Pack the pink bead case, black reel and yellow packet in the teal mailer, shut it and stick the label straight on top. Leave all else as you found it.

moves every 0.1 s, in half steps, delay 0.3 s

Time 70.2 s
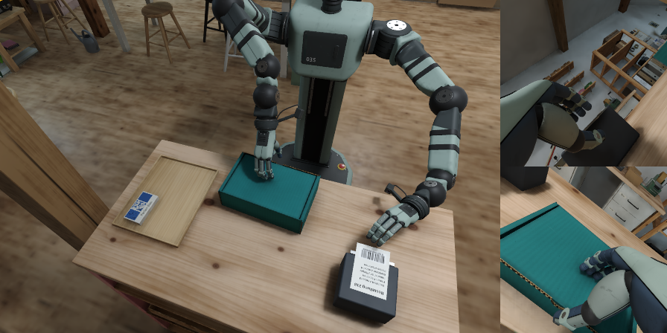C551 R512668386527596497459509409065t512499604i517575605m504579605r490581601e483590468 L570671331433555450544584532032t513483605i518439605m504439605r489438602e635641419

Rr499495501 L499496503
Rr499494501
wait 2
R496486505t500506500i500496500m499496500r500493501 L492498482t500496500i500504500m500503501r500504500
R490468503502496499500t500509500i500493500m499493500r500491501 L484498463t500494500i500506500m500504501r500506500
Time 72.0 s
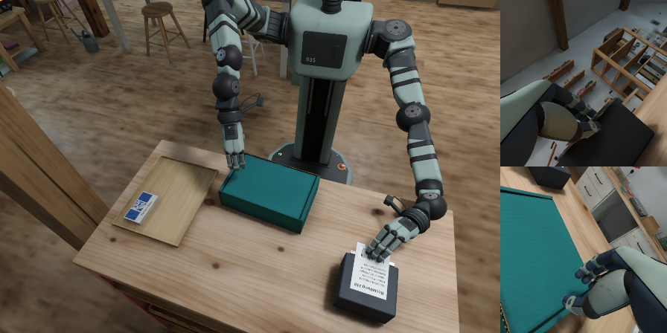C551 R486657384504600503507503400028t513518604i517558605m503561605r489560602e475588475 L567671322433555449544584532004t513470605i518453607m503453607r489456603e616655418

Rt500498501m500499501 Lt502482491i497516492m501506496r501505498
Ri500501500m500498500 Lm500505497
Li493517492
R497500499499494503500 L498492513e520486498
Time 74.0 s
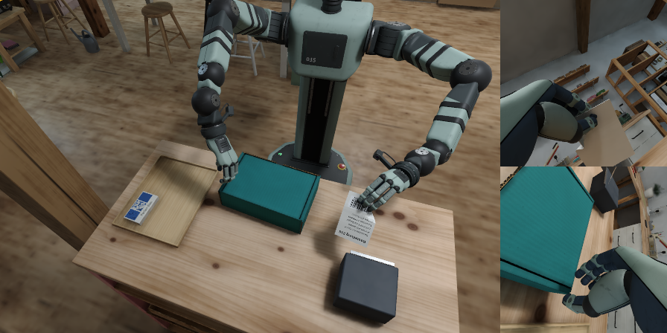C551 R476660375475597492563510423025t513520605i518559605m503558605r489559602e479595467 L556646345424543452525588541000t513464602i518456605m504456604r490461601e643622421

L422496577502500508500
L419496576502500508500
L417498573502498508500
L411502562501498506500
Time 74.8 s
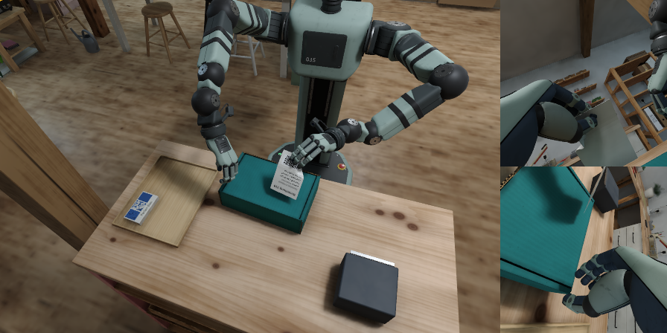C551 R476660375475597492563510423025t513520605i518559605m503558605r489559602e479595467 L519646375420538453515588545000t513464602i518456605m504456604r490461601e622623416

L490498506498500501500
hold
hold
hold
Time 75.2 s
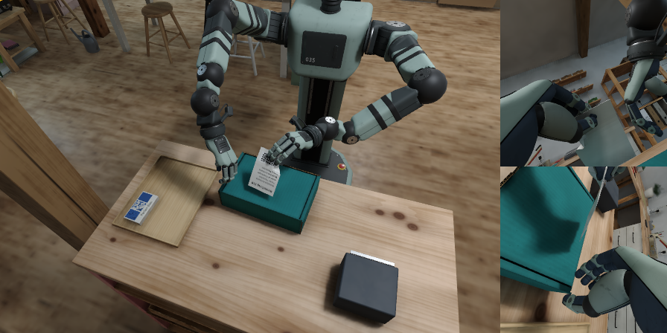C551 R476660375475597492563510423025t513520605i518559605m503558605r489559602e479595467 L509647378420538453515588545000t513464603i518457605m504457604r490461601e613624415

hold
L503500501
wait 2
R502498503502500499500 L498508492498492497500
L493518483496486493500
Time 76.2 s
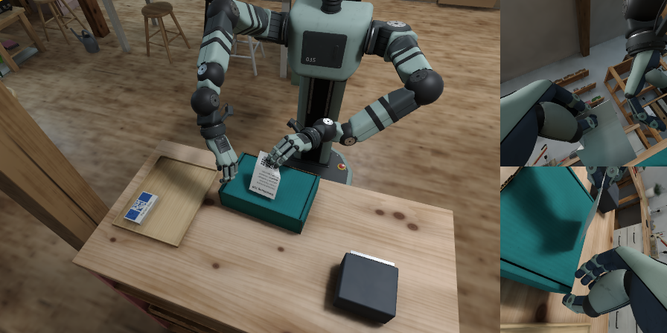C551 R476660375476597493563510423025t513520605i518559605m503558605r489559602e479595467 L509650375424539448515588544000t513464603i518457605m504457604r490462601e610627415

R568498475 L511522519
R582502469 L509524520
R571512475 L508526518
R556518484500502500500 L507526517
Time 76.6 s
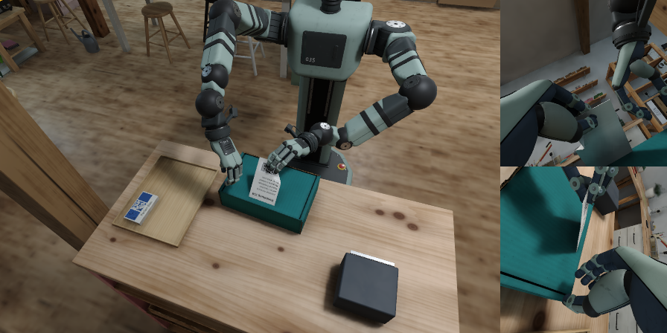C551 R483660372475597492563510423025t513520605i518559605m503558605r489559602e484596464 L510655376426539446515588544000t513464603i518457605m504457604r490462601e609630415

R537518493 L504526516
R526516497 L503522514
R513508499 L503512510
hold
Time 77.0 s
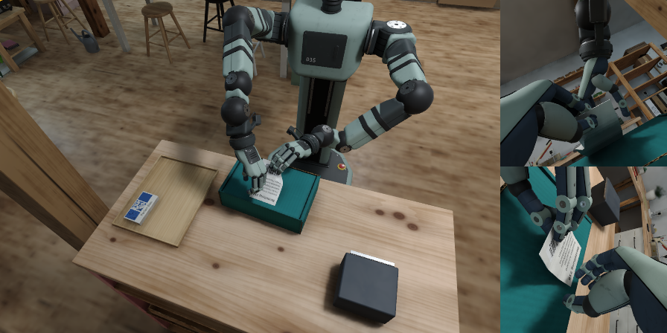C551 R497663367475597493562510423025t513520605i518559605m503558605r489559602e492599459 L511661380425539446515588544000t513464603i518457605m504457604r490462601e608634415

hold
L499500503
hold
hold
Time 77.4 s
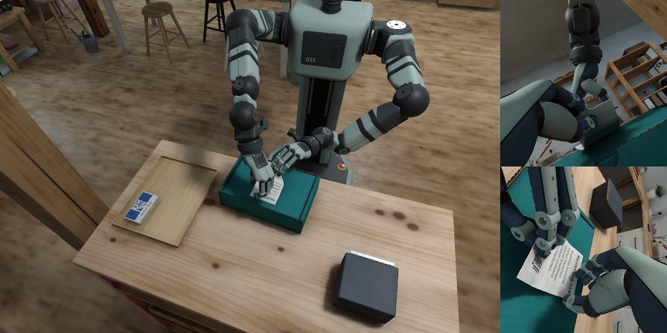C551 R500665366475597493562510422025t513520605i518559605m503558605r489559602e493599458 L512664381425539446515588544000t513464603i518457605m504457604r490462601e607636415

R502502503
R502508503
R500512504502500499500
R499512503
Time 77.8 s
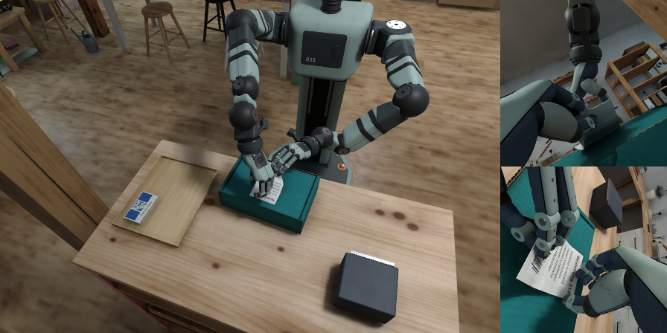C551 R500665366475597492562510422025t513520605i518559605m503558605r489559602e493599458 L512664381425539446515589544000t513464603i518457605m504457604r490462601e607636415

R499512503
R500512504
R500514504
R500516504i500502501
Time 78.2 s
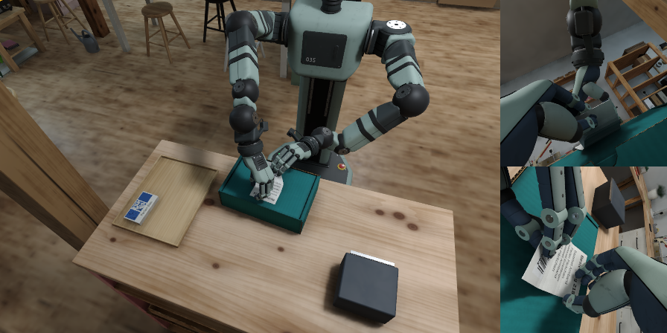C551 R500668366476597493562510423025t513520605i518558605m503558605r489559602e492601458 L512664381426539446515589544000t513464603i518457605m504457604r490462601e607636415

R499516505
R497518506i501504502
Ri501505502
hold
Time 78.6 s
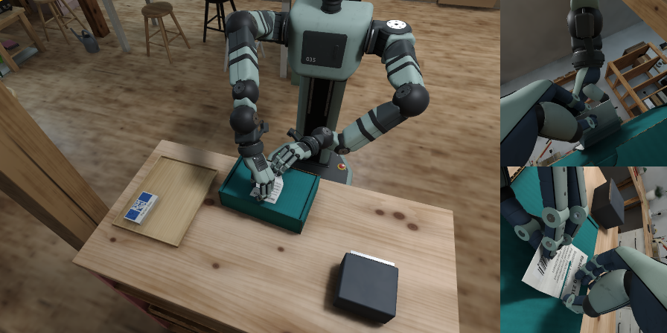C551 R500668366476597492563509422024t513520605i517556604m503558605r489559602e492601457 L512664381425539446515589544000t513464603i518457605m504457604r490462601e607636415

R497520506i501506502
Ri501507502
hold
Ri501508501
Ri501509501
Lt502492497i499508496m500503498r500501500
Ri502509502 Lt500501500i500501500m500501500r500501500
Ri502510502 Li500499500m500499500r500499500
L501500502t500501500
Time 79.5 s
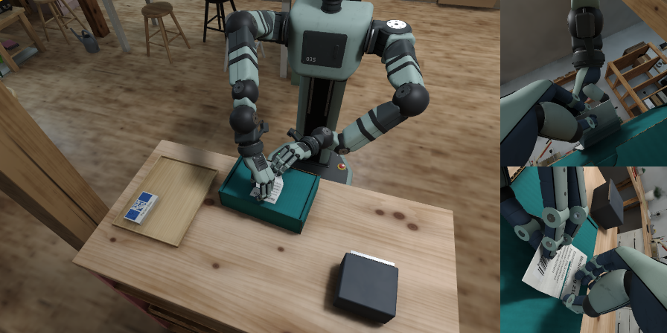C551 R500668366477597491563508422025t513520605i518557604m503558605r489559602e492601457 L512664381425539446515589544000t513465603i517456605m503456605r490462601e607636415

L502500503t500501500i500499500m500499500r500498500
Ri501510502 Lm500499500r500498500
Ri501511502 Lt500506500i500495499m500494499r500494500
Lt500513501i500489499m500490500r500488501
Ri501512502 Lt500519501i500487500m500488501r500482501
L503500501t500511501i500491501r500487501
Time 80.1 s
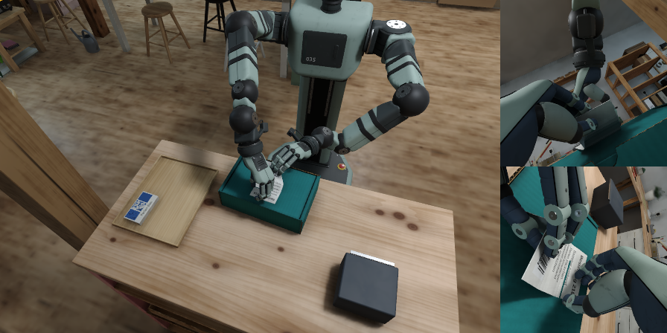C551 R500668366477597491563508422025t513520605i518557605m503558605r489559602e492601457 L512664381425539446515589544000t513466603i517454605m503454605r490459601e607636415

L503500501t500503501
L501500502
Ri502512502 L502500503r500499500
L502500503
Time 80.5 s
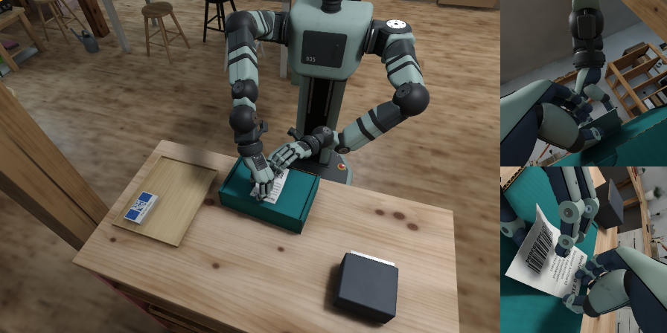C551 R500668366477597491562508422025t513520605i518558605m503558605r489559602e492601457 L512664382425539446515589544027t513482604i517442605m503442605r490442602e607636415

L502500503
Ri501513502 L502500503
L503500505
hold
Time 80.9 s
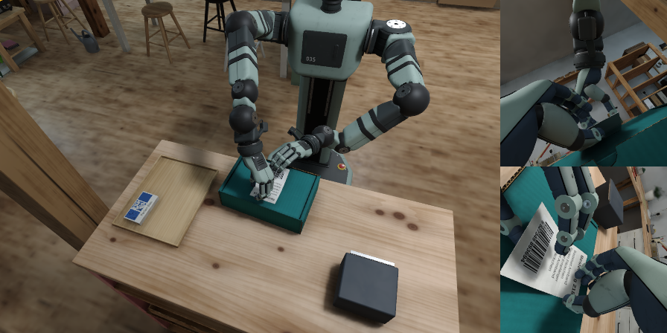C551 R500668366477597491562508422025t513520605i518558605m503558605r489559602e492601457 L513664383425539446515589544026t513480605i517441605m503442605r490441602e607636415

L502500503
L502500503
R501520502
hold
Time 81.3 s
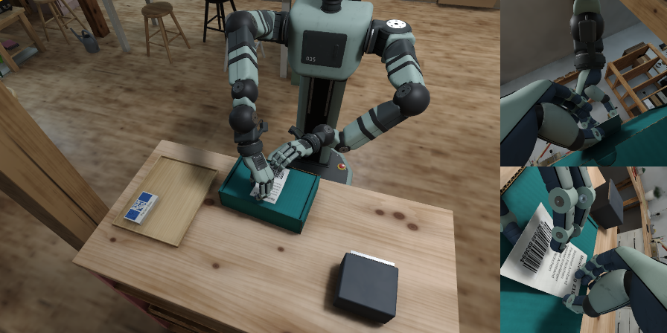C551 R500668366477597491562508422025t513520605i518558605m503558605r489559602e492601457 L513664384425539446515589544026t513480605i517441605m503442605r490441602e607636415

Ri501514502
hold
hold
Ri501515501
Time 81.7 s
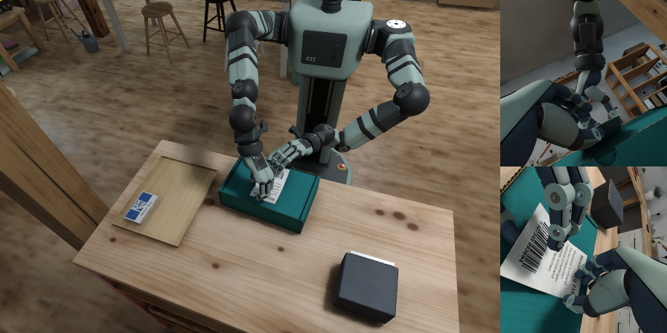C551 R500668366477597492563508422025t513520605i518557605m503558605r489559602e492601457 L513664384425539446515589544026t513480605i517441605m503442605r490441602e607636415

hold
L499502498
Ri502516501
hold
hold
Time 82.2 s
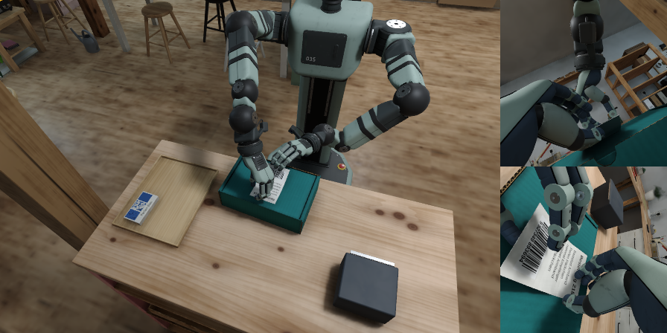C551 R500668366477597492563508422025t513520605i518557605m503558605r489559602e492601457 L513664384426539446515589544026t513480605i517441605m503442605r490441602e607636415

Ri501516501 L503502501
R500520504504500500500 L504502502
L502502503
R501520502 L502502503
L503502505
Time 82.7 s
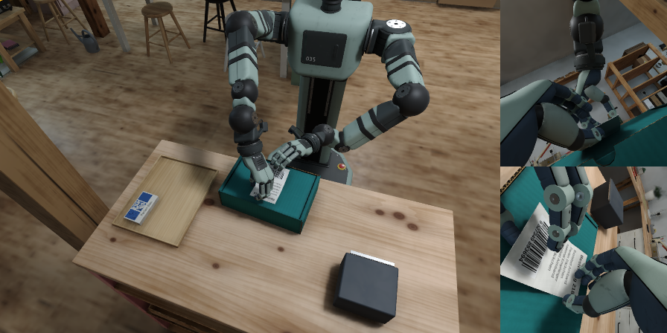C551 R500668366477597492562508422025t513520605i518558605m503558605r489559602e492601457 L513664384425539446515589544026t513480605i517441605m503442605r490441602e607636415

L504500507
L509500516e507508500
L519496526502500499500e522516499
L543486524507500496500e562508499
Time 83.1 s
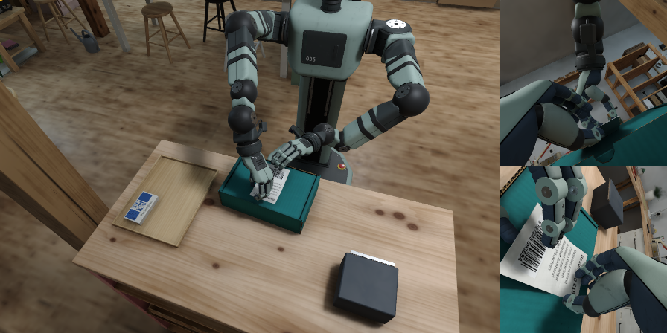C551 R499668366477597492563508422026t513520605i518559605m503558605r489559602e492602457 L514664385425539446515589544026t513480605i517441605m503442605r490441602e607636415

R504518502 L568476514509500492500e592490500
R506504506505500504500 L585468504511498491500e603462508
R511488512504498507500 L593464497513498490500e604426516
R518486527 L593464493513498490500
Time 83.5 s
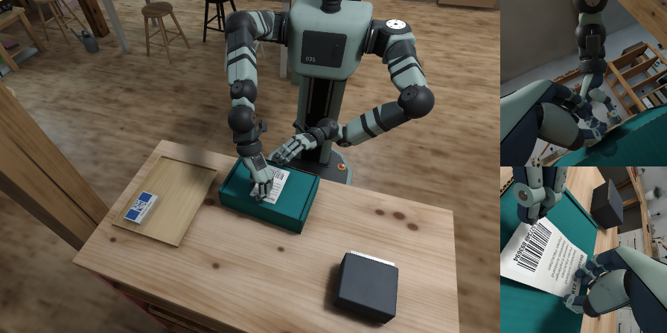C551 R499668366478597492563508422026t513520605i518559605m503558605r489559602e492602457 L521662390427543447517587547026t513480605i517441605m503442605r490441602e620637415

R520488544i500498500 L593464493513498490500
R517502546i499489500 L592464487
R512520532i499487499 L587466478505500497500
R504528516 L564476475
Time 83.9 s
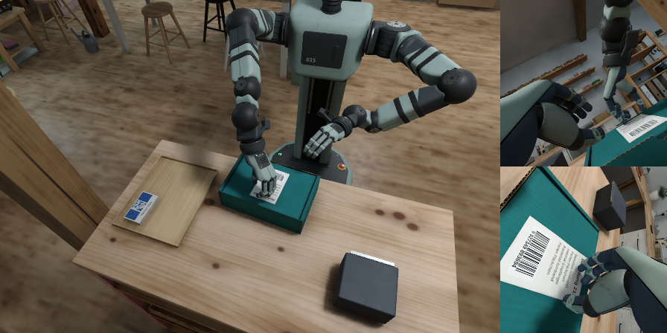C551 R502666369475597494563511423033t513520605i519573606m503558605r489559602e492595461 L541655388431553450522580555026t513480605i517441605m503442605r490441602e644621422

R499526505i500495499 L542486481
R496526505 L519494489
Ri501498500
hold
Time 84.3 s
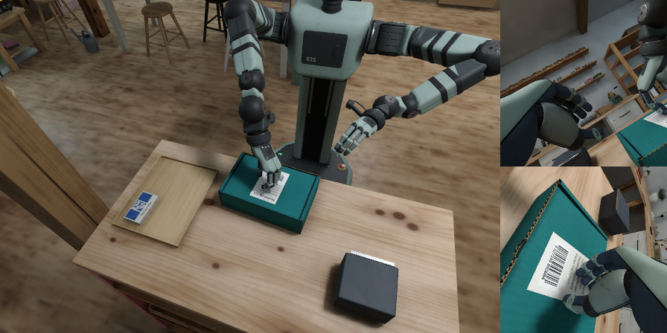C551 R505668375475596492563510423027t513520605i517561605m503558605r489559602e491593462 L558649384432556452524578558026t513480605i517441605m503442605r490441602e660616433

R492520509i501498501
R493506511
R496490516i502498501
R505484529
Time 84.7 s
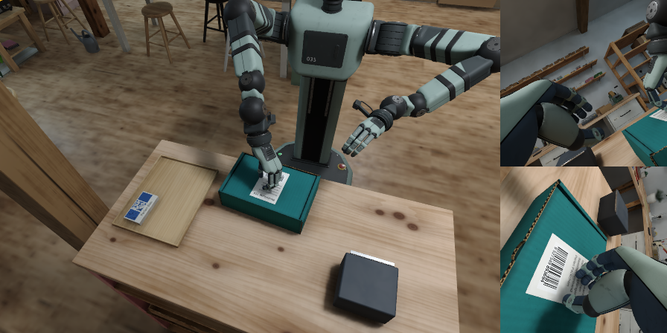C551 R505668374476597491563509423026t513520605i517559605m503558605r489559602e490593462 L559648383432556452524578558026t513480605i517441605m503442605r490441602e661616434

R517484541
R518500543i499501500
R512518532
R504528516
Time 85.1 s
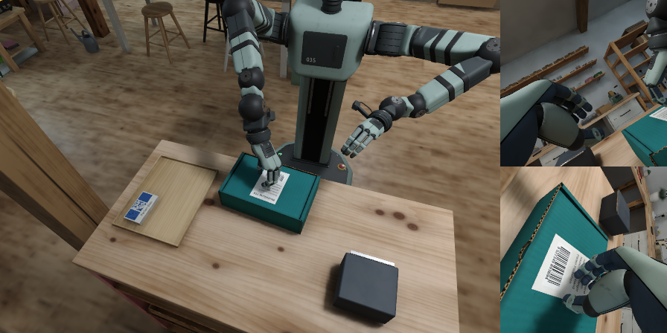C551 R506666378475597493563511423025t513520605i519557606m503558605r489559602e490588466 L559649382432556452524578558026t513480605i517441605m503442605r490441602e661616434

R499524505
R496522505
Ri501504501
Ri501505501
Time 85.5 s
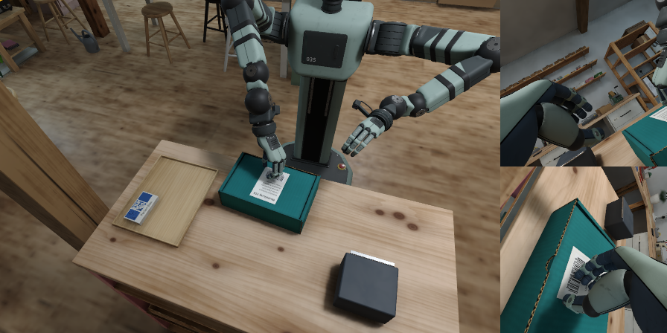C551 R509668383475596492563510423024t513520605i517556605m503558605r489559602e490587467 L559648383432556452524578558026t513480605i517441605m503442605r490441602e661616434

Ri501506501
hold
Ri501507502
Ri501508502
Ri502508502
Ri502509502
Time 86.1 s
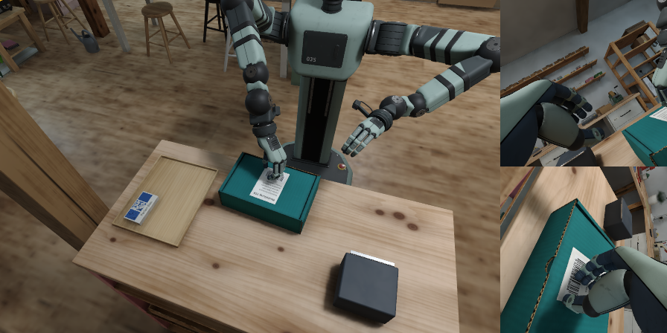C551 R509669383475597492563510423024t513520605i517556604m503558605r489559602e489588467 L559648383432556452524578558026t513480605i517441605m503442605r490441602e660616434

Ri502509503
Ri502510503 L497498502
hold
Ri501511502
hold
Ri501512502
hold
R505518501
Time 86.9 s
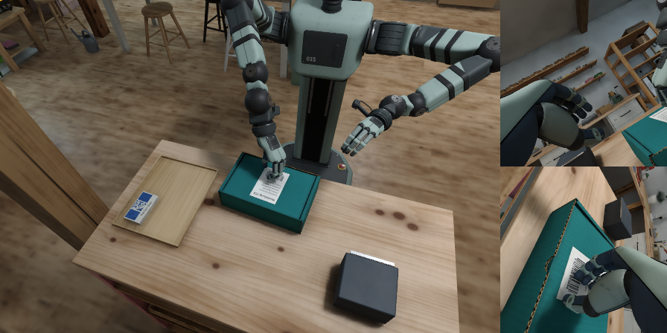C551 R509668383475597492563509423024t513520605i518556605m503558605r489559602e489588467 L559648383432556452524578558026t513480605i517441605m503442605r490441602e660616434

R520514495i502513502
R528510484
R519506473i502516502
R504506463i502516501
R488508459i501514501
R479510459i500511500
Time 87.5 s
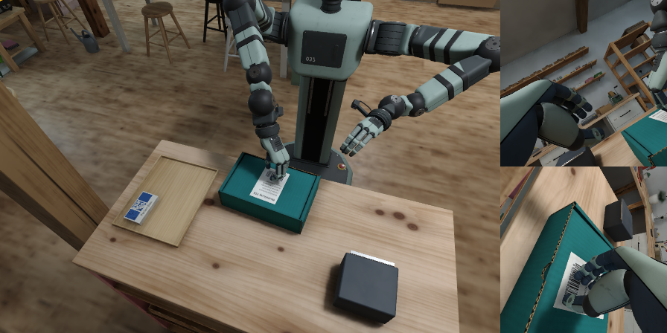C551 R512668381475597493563511423024t513520605i518556605m503558605r489559602e493589464 L559648383432556452524578558026t513480605i517441605m503442605r490441602e660616434

R476510458i499507500
R473510458i499506500
R472508463i499503500
R467508479i499501500
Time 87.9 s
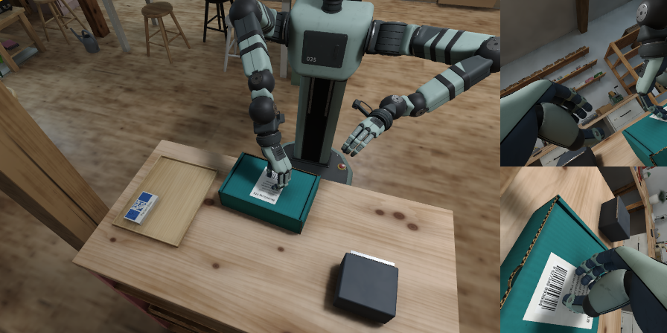C551 R510667372475597493563511423028t513520605i519565606m503558605r489559602e496596459 L559648383432556452524578558026t513480605i517441605m503442605r490441602e660616434

R457508502i499500501
R450506517i499498501
R448506523i499495500
R459508528i500492499
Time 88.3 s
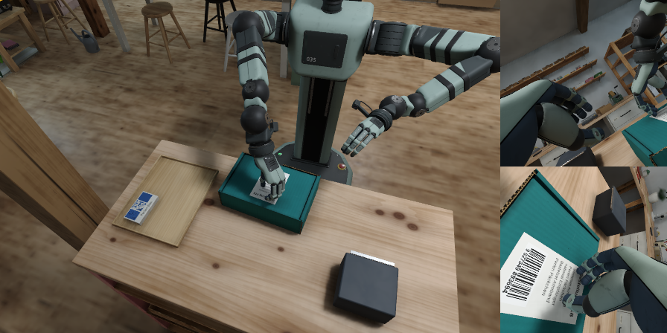C551 R505667365475597493563510423030t513520605i518567606m503558605r489559602e495601457 L559648383432556452524578558026t513480605i517441605m503442605r490441602e660616434

R481506539i500491499
R501506546i500492499
R512504549i501493499
R516502548
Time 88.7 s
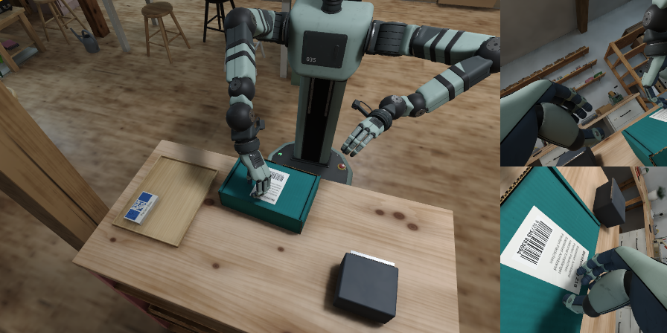C551 R496667370475597493563510423028t513520605i517564606m503558605r489559602e489596461 L559648383432556452524578558026t513480605i517441605m503442605r490441602e660616434

R518500547
R517500546
R516500539i500502501
R511500528
